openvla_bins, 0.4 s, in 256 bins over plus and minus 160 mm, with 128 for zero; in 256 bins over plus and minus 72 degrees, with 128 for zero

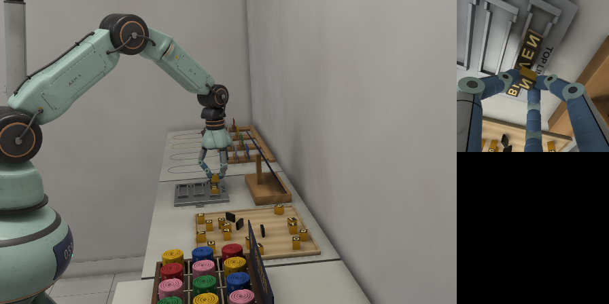R -30 70 1540, 7 96 26, 100 -5 -7, 14, tips 0 -27 147, 8 6 147, -7 6 147. Base. Camera 1326, -6 -96 -25

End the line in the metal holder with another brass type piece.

118 118 173 128 116 125 0 128 128 128 128 128 128 128 128 128 128 128 128
